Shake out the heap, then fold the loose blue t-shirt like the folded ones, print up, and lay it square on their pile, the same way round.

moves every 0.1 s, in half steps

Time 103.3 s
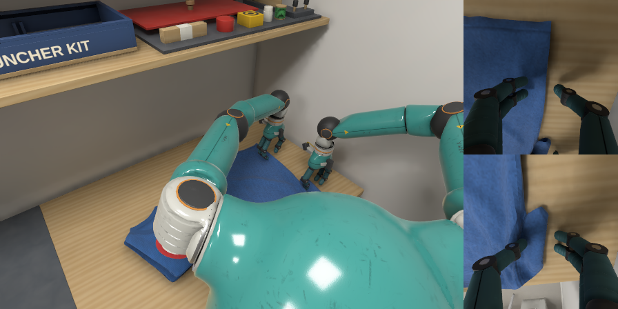C540 R579675426501600500583500555042t500470645i512529647m488529647e631583386 L545676464500600500581500558040t500530645i512472646m488472646e503602403

L500512500
R500508500
L500502502
R502506500
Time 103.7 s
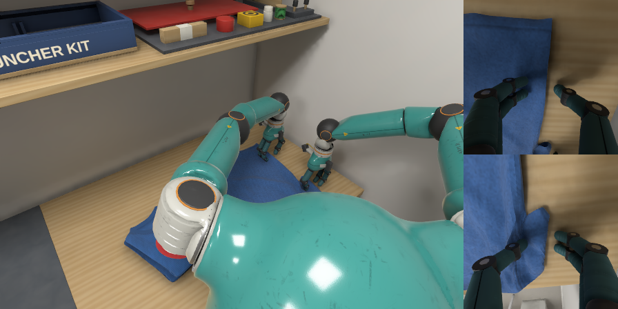C540 R579676426500600500583500556041t500471645i512529647m488529647e631583386 L545677464500600500581500558040t500530645i512472646m488472646e504603402

hold
Rt500499501
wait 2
Rt500498501 L499498504
hold
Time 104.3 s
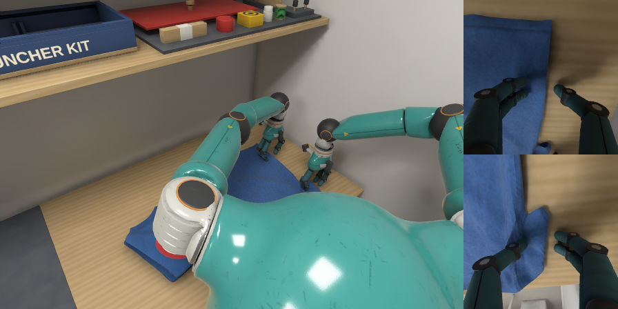C540 R579676426500600500583500556042t500470645i512529647m488529647e631583386 L545677464500600500581500558040t500530645i512472646m488472646e504604402

hold
Rt500498502
hold
Rt500504501i500495500m500495500 L500502500t500496500i500504500m500505500
R498508498t500506500 L498504500
Rt500506499i500495500m500495500 L498504500i500504500m500505500
R500510500t500506500i500495500m500495500 L498502500t500496500i500504500m500505500
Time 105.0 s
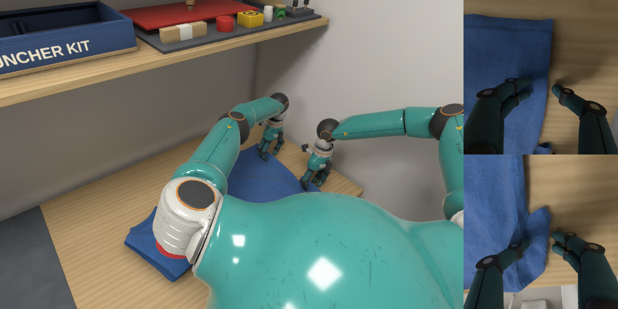C540 R578676425500600500583501556033t500474646i512525647m488525647e631583386 L545678464500600500581500558033t500526645i512476646m488476646e504604403

R500508500t500505500i500495500m500495500 L498502500i500504500m500505500
Rt500504500i500495500m500495500 L498502500t500496500i500504500m500505500
R502508498t500505500i500495500m500495500 L498500500t500496500i500504500m500505500
R502508498i500495500m500495500 L498500500i500504500m500505500
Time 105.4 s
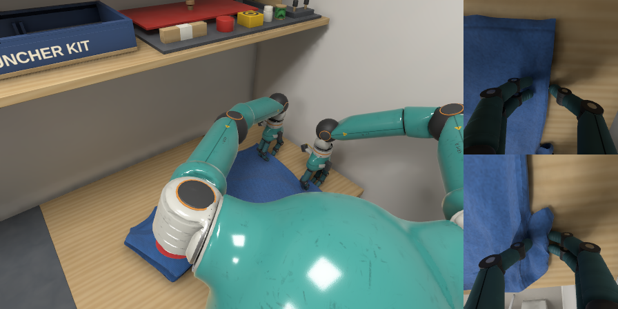C540 R578676425500600500583501556023t500479645i512520647m488519647e630583386 L544678463500600500581500558024t500522645i512480646m488481647e502603403

R500508498t500504500i500495500m500495500 L498500500t500496500i500504500m500505500
Rt500504500i500495500m500495500 L498502500t500496501i500504501m500505500
R502508498i500495500m500495500 L496502499i500504501m500505500
R500508498t500503501i500495500m500495500 Lt500496500i500505500m500505500
